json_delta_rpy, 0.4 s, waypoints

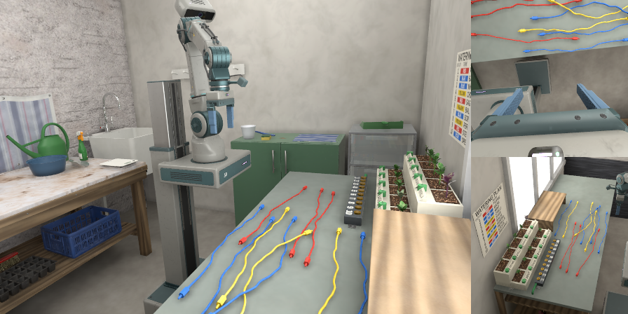R 266 -232 331, 0 0 -100, 0 -100 0, 110. Base. Camera 762 -1138 472, -43 87 -23, 90 43 -6

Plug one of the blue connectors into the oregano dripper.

{"arm": {"position": {"x": -1.6, "y": 0.0, "z": 0.5}, "rotation": {"roll": 0.0, "pitch": -0.1, "yaw": 0.0}}, "base": {"forward": 24.6, "left": 0.2, "turn_left": 1.1}}
